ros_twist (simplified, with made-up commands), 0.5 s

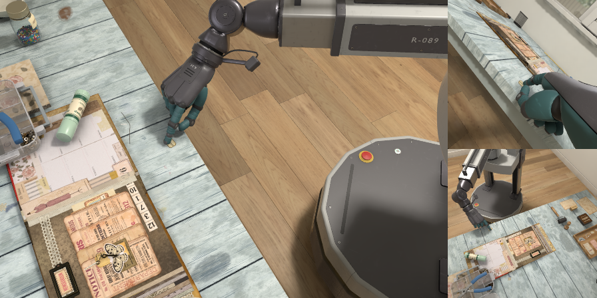R 648 223 740, 8 19 -98, 42 88 20, 0, tips 33 78 94, 29 113 114, 5 29 74, -8 26 68, -19 28 65. Camera 411 759 1472, 16 -55 -82, -96 -28 0

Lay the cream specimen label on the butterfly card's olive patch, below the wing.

twist: {linear: {x: 0.007, y: -0.013, z: 0.001}, angular: {x: 0.00, y: 0.00, z: 0.00}}
gripper: {position: 0.000}
thumb: {thumb_x: 0.000, thumb_y: 0.000, thumb_z: 0.000}
index: {index_x: 0.000, index_y: -0.004, index_z: 0.001}
middle: {middle_x: 0.000, middle_y: 0.000, middle_z: 0.000}
ring: {ring_x: 0.000, ring_y: 0.000, ring_z: 0.000}
little: {little_x: 0.000, little_y: 0.000, little_z: 0.000}
